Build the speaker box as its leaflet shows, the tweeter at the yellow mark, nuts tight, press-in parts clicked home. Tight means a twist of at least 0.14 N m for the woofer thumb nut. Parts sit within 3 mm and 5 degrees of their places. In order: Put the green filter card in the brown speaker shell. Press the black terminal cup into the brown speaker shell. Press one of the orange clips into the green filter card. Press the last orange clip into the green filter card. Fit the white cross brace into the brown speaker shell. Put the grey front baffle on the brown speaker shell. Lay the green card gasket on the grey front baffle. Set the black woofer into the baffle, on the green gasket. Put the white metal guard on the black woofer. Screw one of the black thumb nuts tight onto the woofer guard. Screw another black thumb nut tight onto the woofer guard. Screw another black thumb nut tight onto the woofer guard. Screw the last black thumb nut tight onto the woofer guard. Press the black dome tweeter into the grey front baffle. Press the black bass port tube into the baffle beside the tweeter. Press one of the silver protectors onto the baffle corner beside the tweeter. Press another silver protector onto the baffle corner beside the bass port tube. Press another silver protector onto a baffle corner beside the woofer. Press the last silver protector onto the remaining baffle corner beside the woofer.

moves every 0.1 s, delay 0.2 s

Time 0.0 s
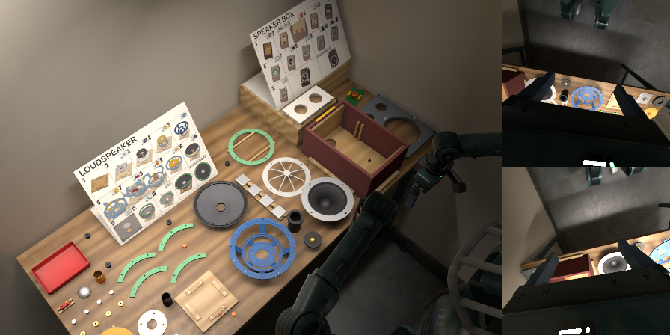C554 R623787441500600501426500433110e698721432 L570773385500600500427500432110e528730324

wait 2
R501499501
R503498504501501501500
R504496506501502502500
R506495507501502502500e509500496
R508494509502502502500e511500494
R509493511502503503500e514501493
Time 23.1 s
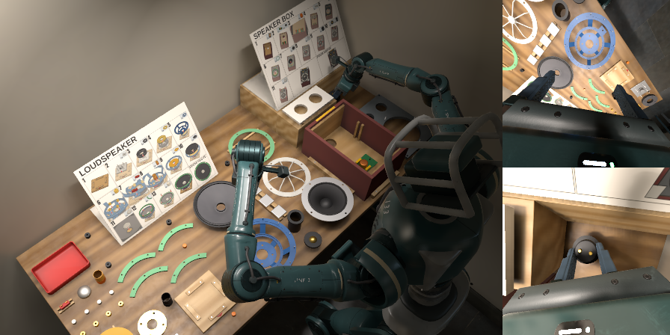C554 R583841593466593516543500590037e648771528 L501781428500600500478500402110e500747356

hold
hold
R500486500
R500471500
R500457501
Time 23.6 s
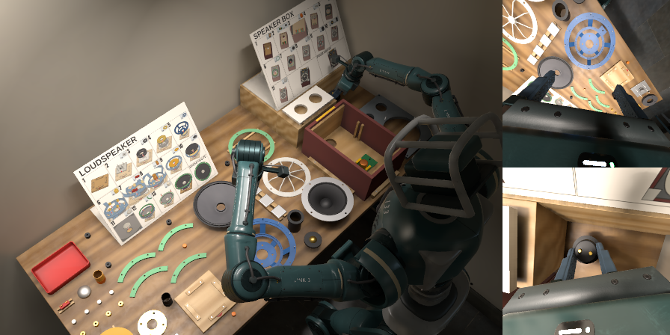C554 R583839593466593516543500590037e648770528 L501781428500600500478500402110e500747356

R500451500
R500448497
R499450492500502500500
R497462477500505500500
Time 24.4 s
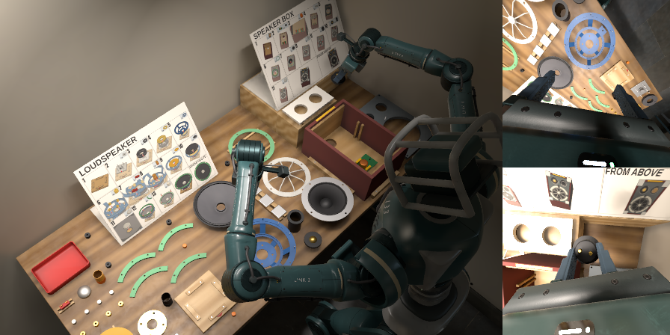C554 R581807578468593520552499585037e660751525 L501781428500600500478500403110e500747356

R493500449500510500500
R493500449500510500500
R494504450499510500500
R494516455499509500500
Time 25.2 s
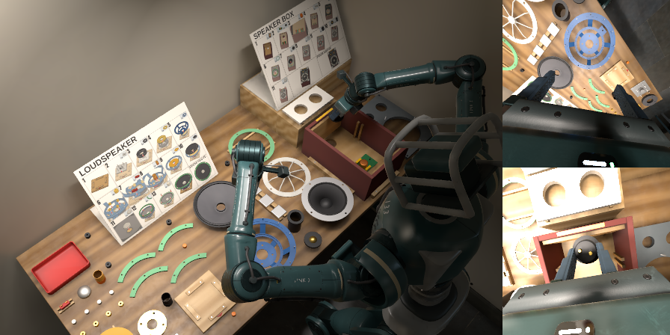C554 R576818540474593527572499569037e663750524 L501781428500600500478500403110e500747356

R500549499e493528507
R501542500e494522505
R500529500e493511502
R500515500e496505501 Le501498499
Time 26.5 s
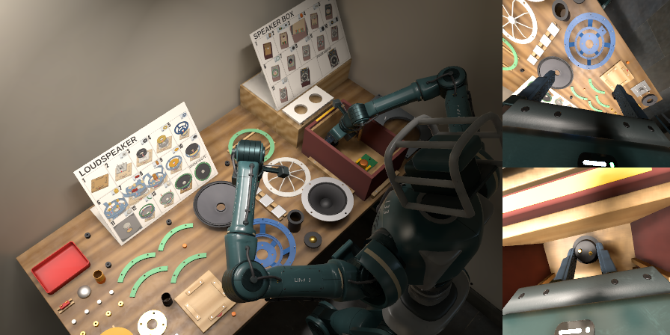C554 R576846540474592528573500568037e657763528 L501781428500600500478500402110e500746356

hold
hold
hold
R500504500
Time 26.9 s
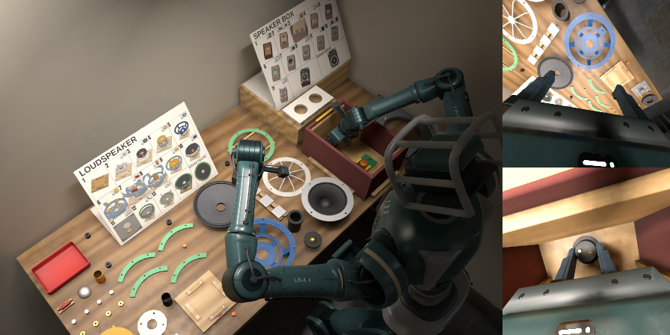C554 R576849540474592529573500568037e656765528 L501781428500600500478500402110e500746356

R500508500e500508501
R500511499e502512501
R500513499e501511501
R500513499
R500512499
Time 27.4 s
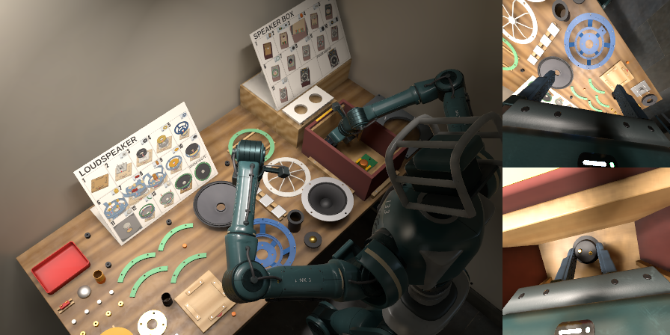C554 R576850540473592530573500568037e657767528 L502781428500600500478500403110e500746356

R500508499
R500503499
R500500499
R500497499
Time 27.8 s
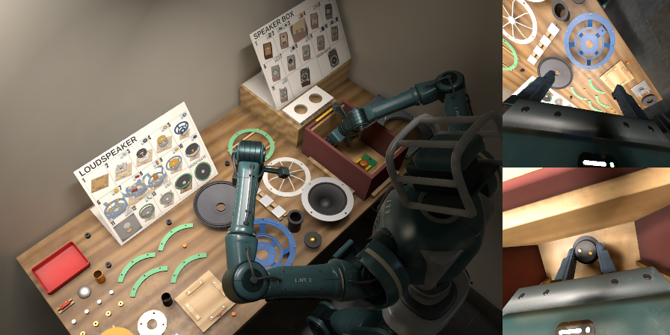C554 R576850540473592529573500568037e658768528 L501781428500600500478500402110e500745356

R500496499
hold
hold
R499496499500500500511
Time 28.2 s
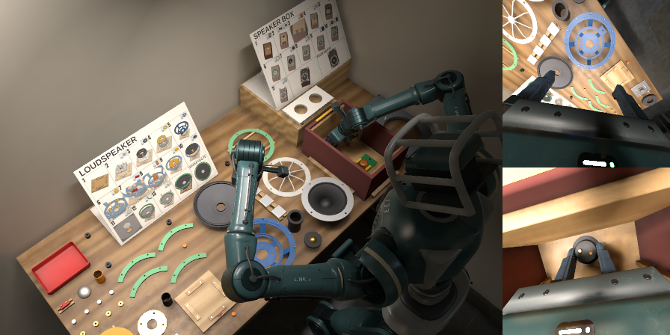C554 R576850540474592528573500568037e658767528 L501781428500600500478500402110e500745356

hold
hold
hold
R501494501
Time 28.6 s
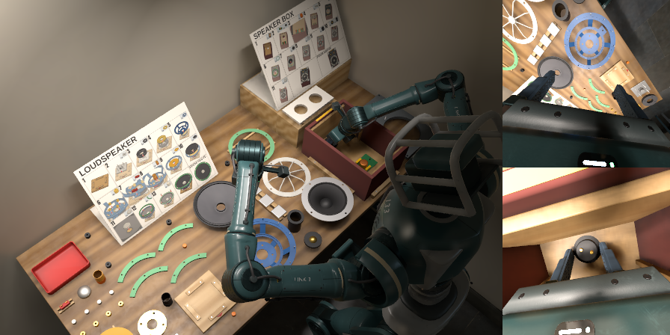C554 R576849540474592529573500568048e658767528 L501781428500600500478500403110e500745356

R501481500
R500466500
R500456501
R500452501e509479496
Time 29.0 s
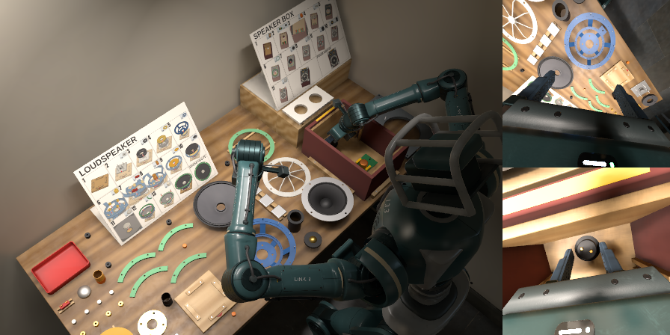C554 R576841540474592529573500568048e660764528 L501781428500600500478500403110e500745356

R500449500
R500449500
R500451501
R500457501
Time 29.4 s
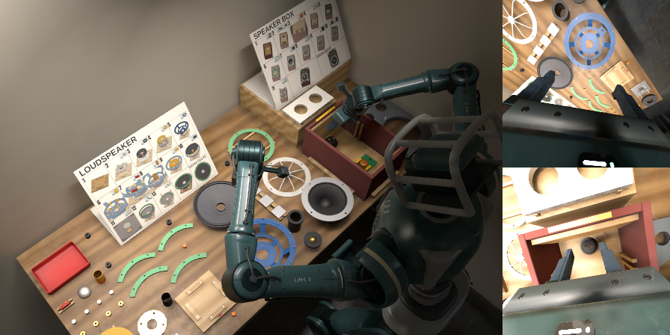C554 R576822540474592528573500568048e663758526 L501781428500600500478500402110e500746356

R500466500
R500480500
R499491500
hold
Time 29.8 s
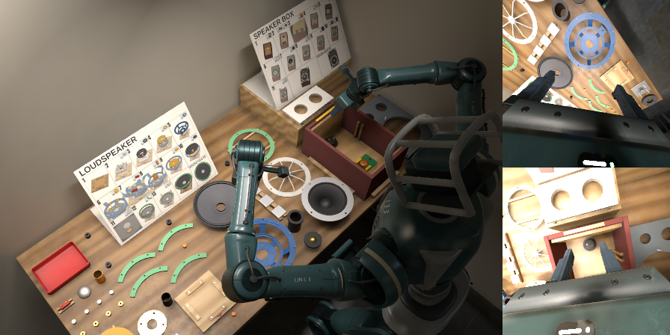C554 R576805540474592528573500568048e665752525 L501781428500600500478500402110e500746356

R500500500501500500500
hold
hold
B499501500
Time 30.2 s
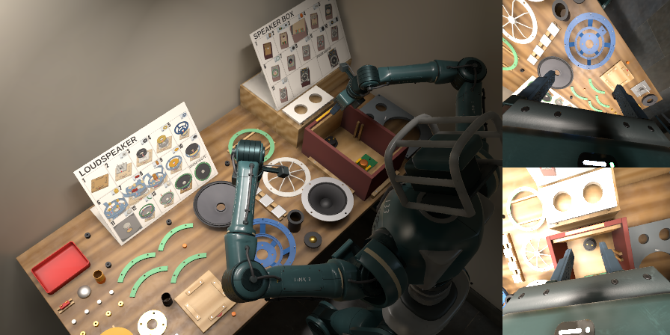C554 R576804540474592529573500568048e665751525 L501781428500600500478500402110e500746356

B499503500
R500500500 B499506500
B499510500
B499513500
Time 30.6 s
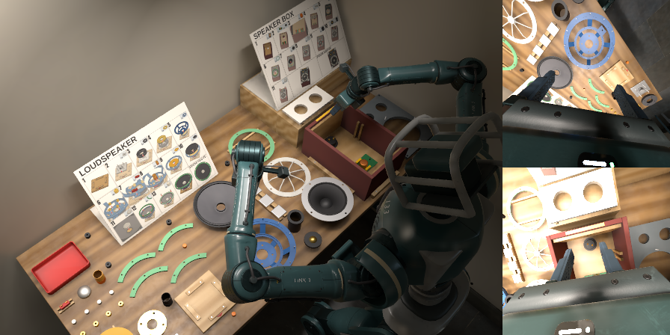C554 R576804539474592529573500568048e665751524 L501781427500600500478500402110e500746355

B498517500
B498519500
B498522500
B497525500
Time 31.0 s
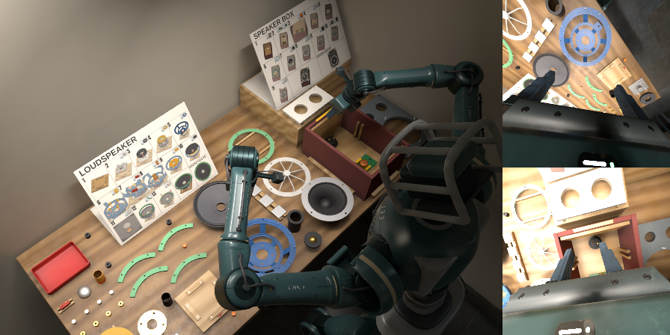C554 R571804534474592529573500568048e660751518 L496781422500600500478500403110e495746349

B497527500
B497529500
B496532500
B496534499
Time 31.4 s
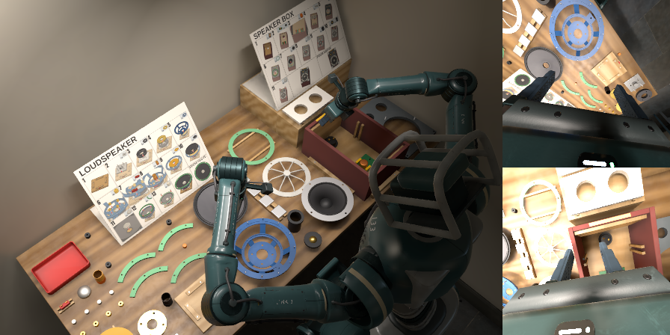C554 R564804525474592529573500568048e652751509 L489781413500600500478500402110e488746340

B496535499
B496536500
B496537500
B496539500
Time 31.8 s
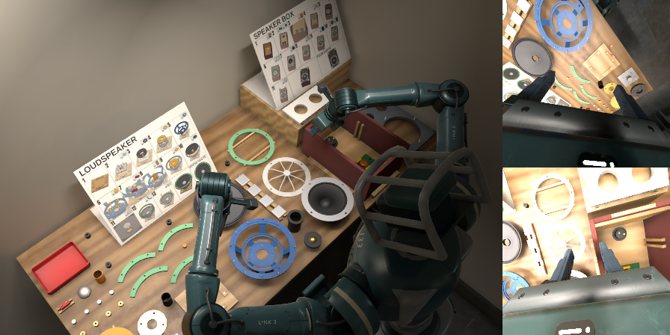C554 R554804513474592529573500568048e643751498 L479781401500600500478500403110e478746329

B496540500
B495540500
B495539500
B496539500
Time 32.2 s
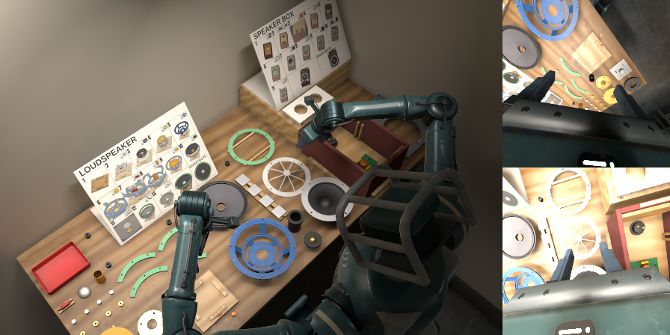C554 R543804500474592529573500568048e632751484 L468781388500600500478500403110e467746316

B496539499
B496538499
B496537500
B496535500
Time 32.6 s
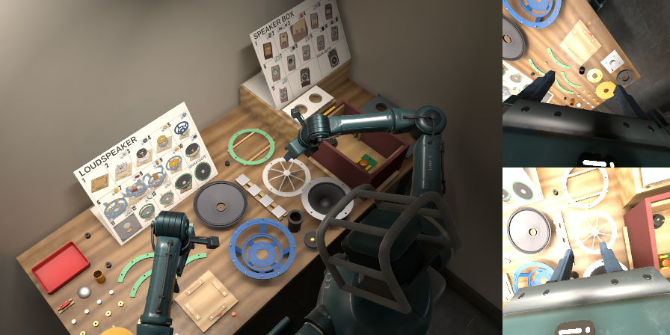C554 R532804487474592529574500568048e621751471 L457781375500600500477500403110e456746303

B496533500
B496531500
B497529500
B497527500
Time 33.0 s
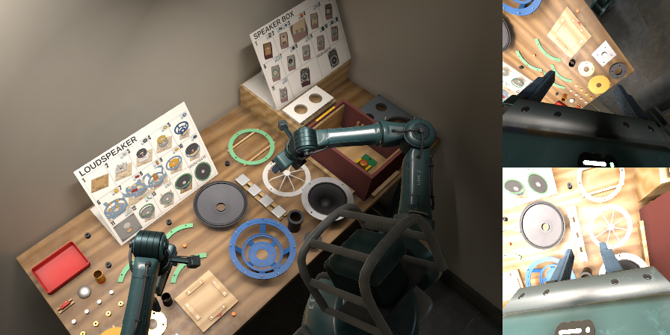C554 R523804475474592529574500568048e612751460 L448781364500600500478500403110e447746291

B497525500
B498522500
B498519500
B498516500
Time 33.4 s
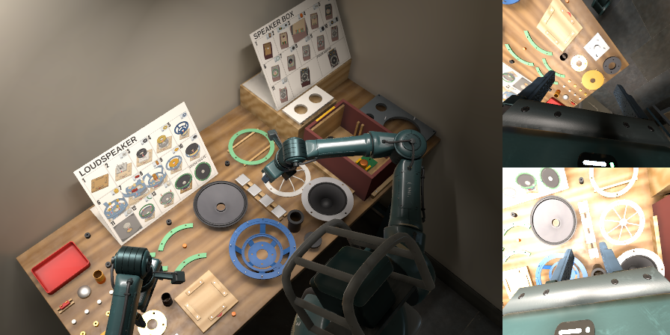C554 R516804467474592529574500568048e605751452 L441781355500600500478500403110e440746283

B498513500
B499510500
B500506500
B500503500
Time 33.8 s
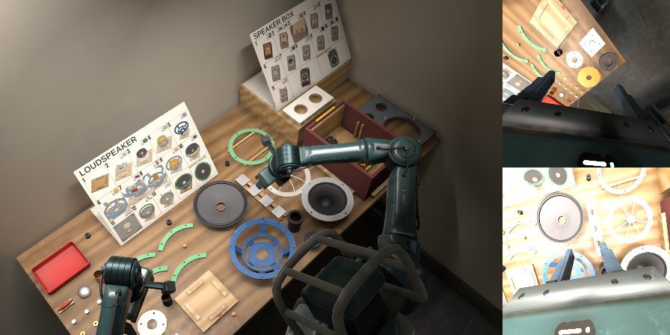C554 R512804462474592529574500568048e601751447 L437781351500600500477500403110e436746278

hold
hold
hold
hold
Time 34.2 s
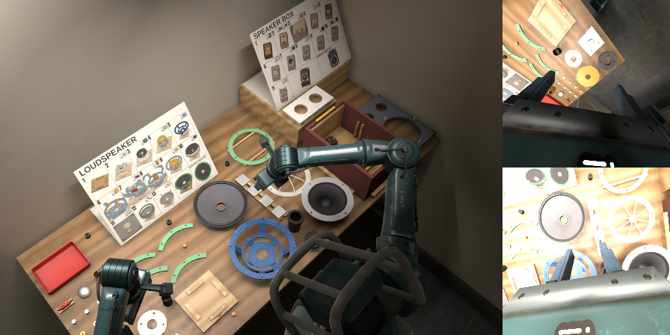C554 R512804462474592529574500568048e601751446 L437781350500600500477500403110e435746278

R489505495499497499477
R476509489499494498500
R465514485498492497500
R460516482498491497500
R457517481498490497500
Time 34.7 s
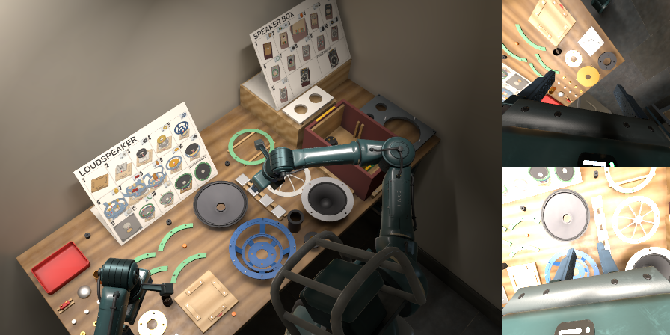C554 R507806460474593527570499571036e596751447 L437781350500600500477500403110e435746278

R457517480497489497500
R456518480497489496500e453505493
R457517480498490497500e453506490
R457516480498490497500e455511488
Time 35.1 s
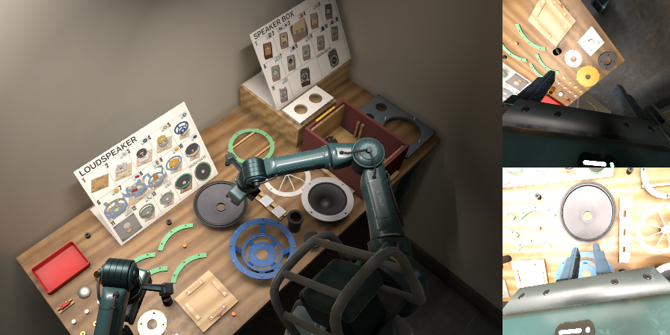C554 R489813452476595520559498581025e576753447 L437781350500600500477500403110e435746278

R457517481497489497500e454514485
R457517481497489497500
R458518481498490497500
R460523482498491497500
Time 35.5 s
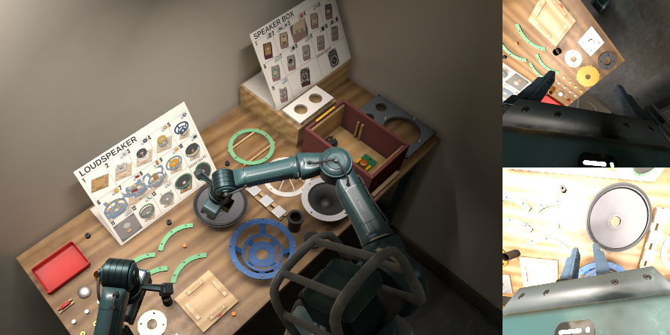C554 R468821442479597511544499590025e551759438 L437781350500600500477500403110e435745278

R463528484498491498500
R471536487499493498500
R480539492500495499500
R489536496500497500500
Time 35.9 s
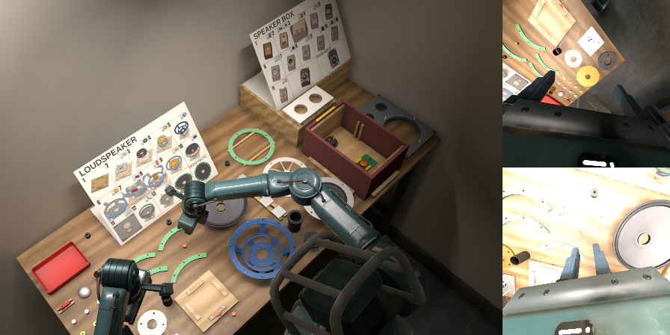C554 R453830435482598506532500595025e537767429 L437781350500600500478500403110e435745278

R496527499
R500514500
R500505501
hold
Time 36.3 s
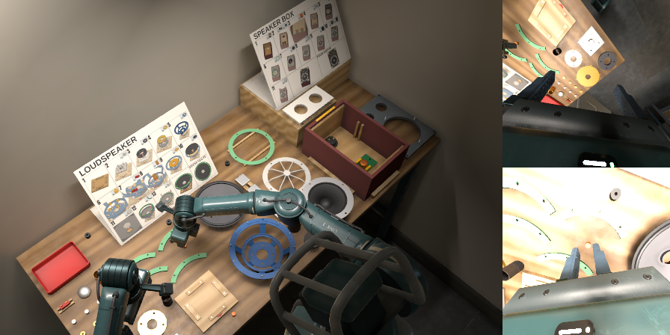C554 R447846432483598505527500596025e529777421 L437781350500600500477500403110e435745278

hold
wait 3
R500500501
hold
hold
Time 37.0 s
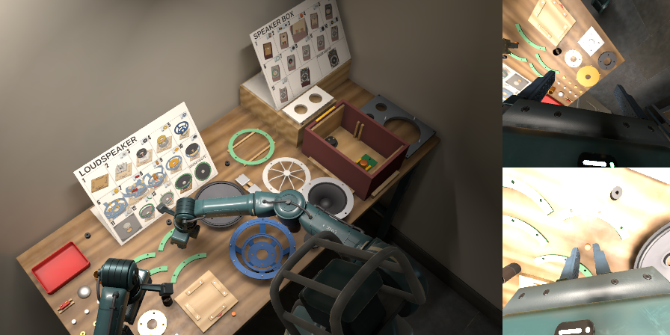C554 R447846433483598505528500596025e529777421 L437781350500600500477500403110e435746278

hold
R501508500
R502516500500501500500
R502518499
R500515500
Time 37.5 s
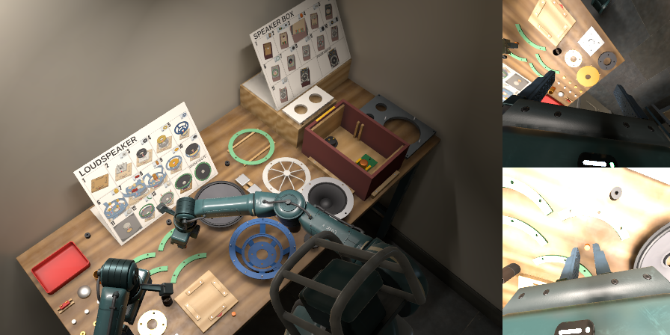C554 R448849433483598505528500596025e529779421 L437781350500600500478500403110e435746278

R500509500
hold
hold
R500499501500500500475
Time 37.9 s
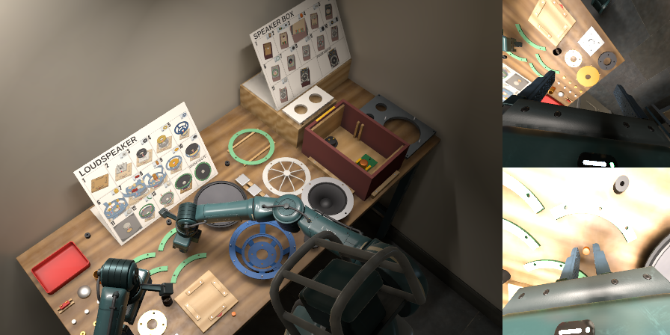C554 R448854433483598505528500596025e529782420 L437781350500600500478500403110e435745278

hold
R500500500
hold
hold
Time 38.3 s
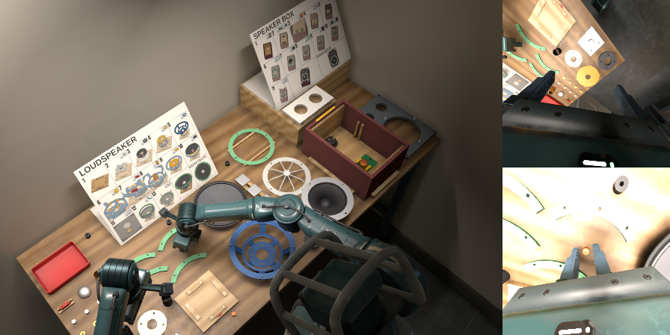C554 R448854433483598505528500596025e529782420 L437781350500600500477500403110e435746278

R500500500
hold
hold
R500498500
R500490500
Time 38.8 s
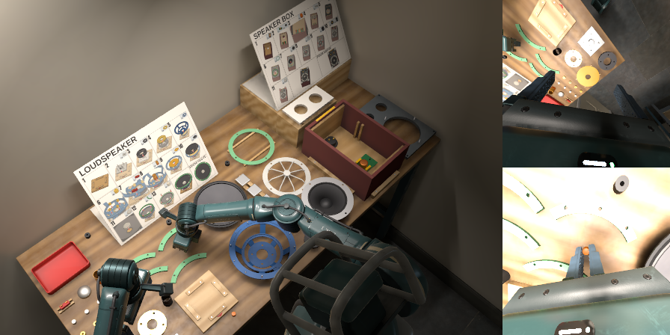C554 R448854433483598505529500596012e529782420 L437781350500600500477500403110e435746278

R500482500
R500480500
R500482500500500500500
R500489501
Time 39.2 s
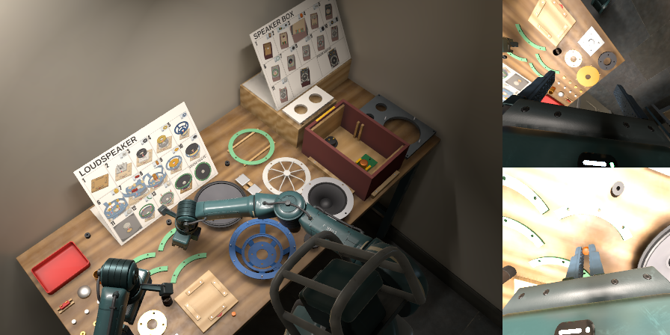C554 R448849433483598505528500596012e530779421 L437781350500600500477500403110e435745278

hold
R500500500
hold
R500497499
R500485500
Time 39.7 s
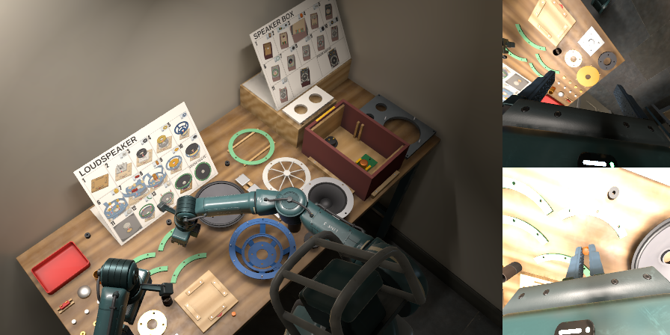C554 R448845433483598505529500596012e530776423 L437781350500600500477500403110e435746278

R500471501
R502458502500501500500
R506451503500503500500
R515451509499507499500
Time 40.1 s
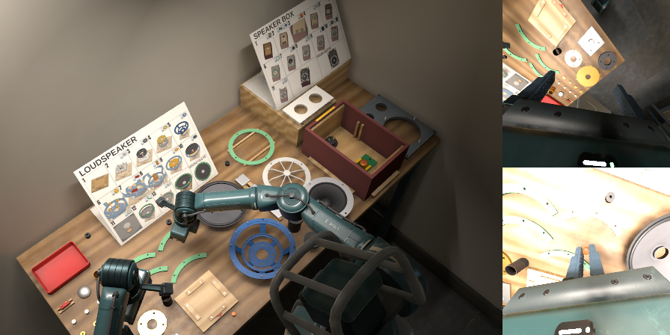C554 R448834433483598505529500596012e532770424 L437781350500600500477500403110e435746278

R525456514498511498500
R536468519497516498500
R544480523497520498500
R548491526497522498500e541485524
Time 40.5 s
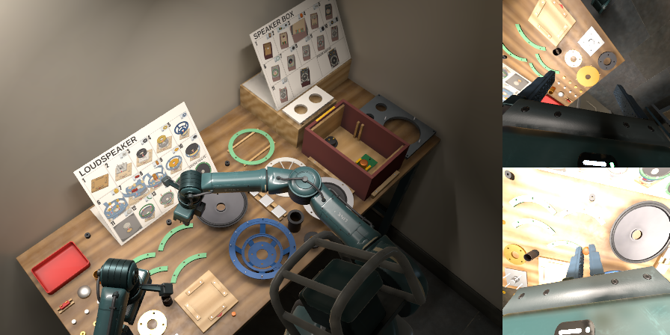C554 R458815438485599506544502590012e541759432 L437781350500600500477500403110e435746278

R549497526497522498500
R550500526497523498500
R550501526497523497500
R549501526497522497500
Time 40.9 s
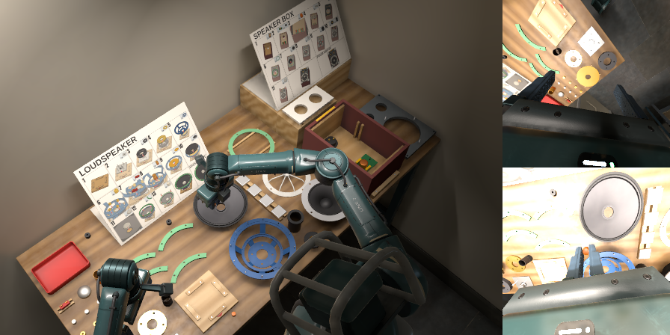C554 R476812448488599506568504573012e555754440 L437781350500600500477500403110e435746278

R549500526498522498500
R550501526499523498500
R549500526499522498500
R548500526499522498500
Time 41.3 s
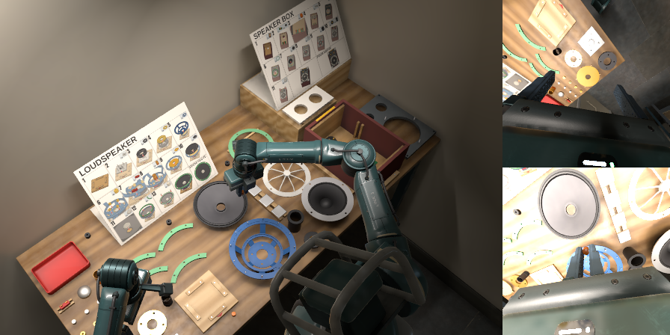C554 R500813461493600505590504542012e578754447 L437781350500600500477500403110e435746278

R549500526499523497500
R549500526499523497500
R548500525499522498500e532501498
R549500526499522498500e533501496
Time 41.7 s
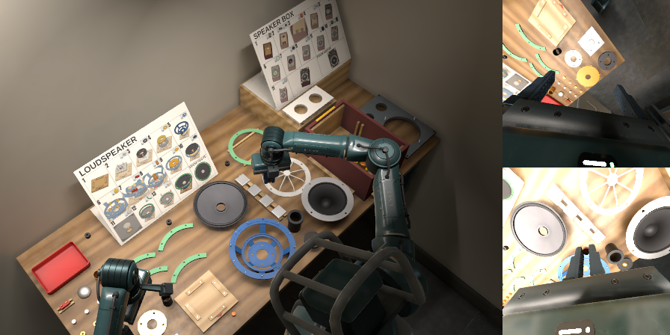C554 R519813471497600505599502514012e590754448 L437781350500600500477500403110e435746278

R549499526500522498500e531503495
R549500526501523498500e528505495
R548500526501523498500e526505494
R549500526501522497500
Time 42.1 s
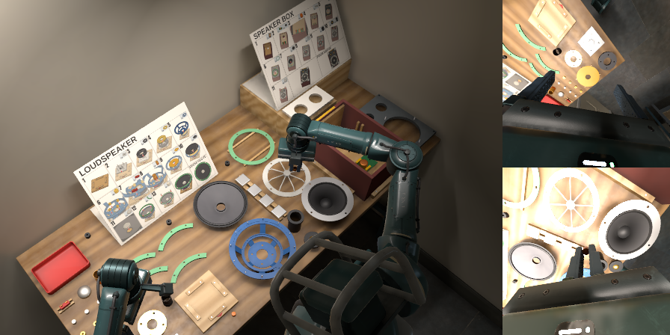C554 R542813484502600505597500476012e607756446 L437781350500600500478500403110e435746278

R549500526501522497500
R548500525501522498500
R548500525502522498500
R549499526502522497500
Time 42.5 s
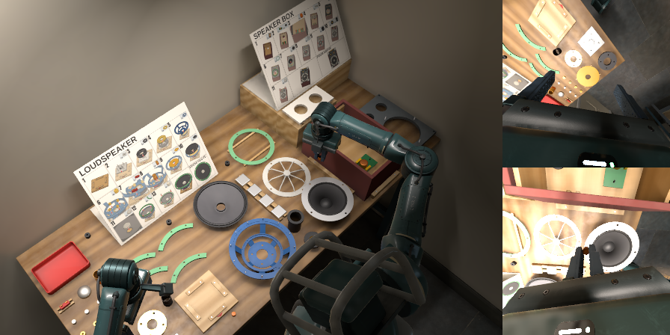C554 R564813495506600504584497445012e617759444 L437781350500600500477500403110e435746278

R548499526502522497500
R548500525503522498500
R549502526503523498500e504501498
R547507525503522498500e499500501
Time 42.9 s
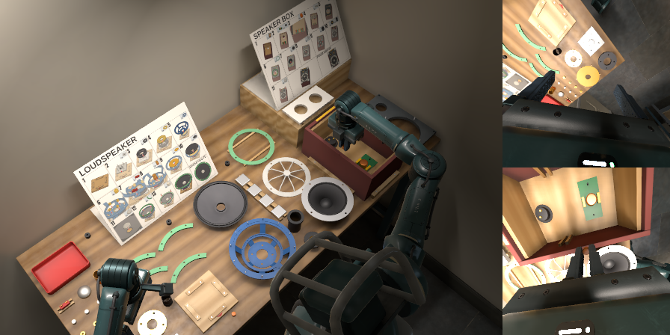C554 R585813506511599504561497421012e621761442 L437781350500600500478500403110e435746278

R545513524503521497500
R539526521503518497500
R531537517502514498500
R520547511502509499500
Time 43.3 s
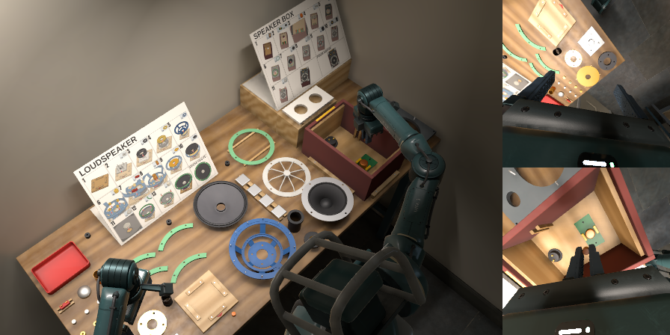C554 R602817515514599503536498407012e620761443 L437781350500600500477500403110e435746278

R509550505501504500500
R502544502
R500531501
R499517500
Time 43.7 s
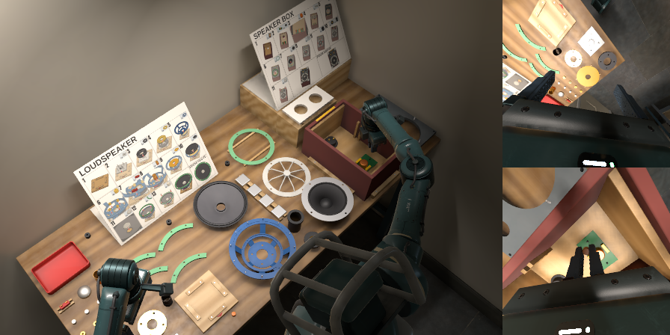C554 R610837519516599503525499403012e616768445 L437781350500600500477500403110e435746278

hold
hold
R500500499
hold
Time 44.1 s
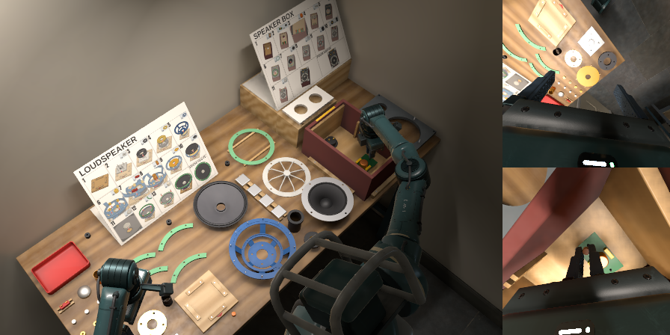C554 R610843519516599503525499403012e614772446 L437781350500600500478500403110e435746278

hold
R501507500
R502514499501500499500
R502515499
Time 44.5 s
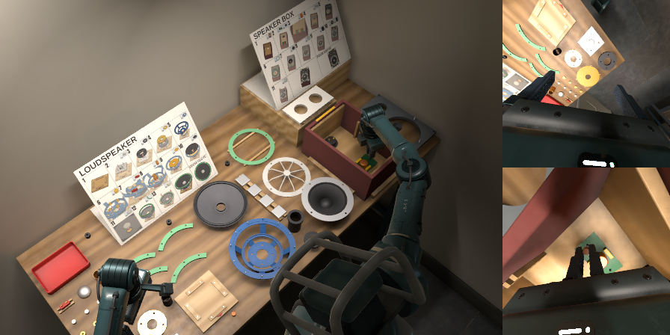C554 R610843519516599503525499403012e615772446 L437781350500600500478500403110e435746278

R501512499
R500506500
R500502500
hold
